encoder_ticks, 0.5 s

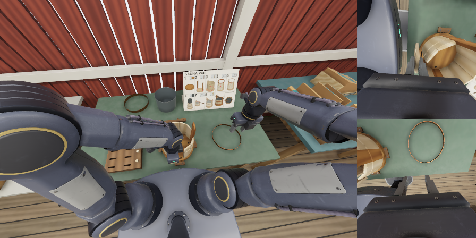R joints 0 -6 -15 122 -24 61 -4, 297 -336 259, 0 0 -100, 0 -100 0, 45. L joints -61 29 -10 128 -12 39 152, 235 -7 180, 0 1 -100, 100 0 0, 9. Torso joints 528. Base. Camera 43 -11 771, 57 -7 -82, -13 -99 0
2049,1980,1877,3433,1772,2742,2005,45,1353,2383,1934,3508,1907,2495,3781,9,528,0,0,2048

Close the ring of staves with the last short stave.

2049,1980,1877,3432,1773,2742,2004,45,1359,2471,1947,3429,1927,2483,3778,0,528,0,0,2048
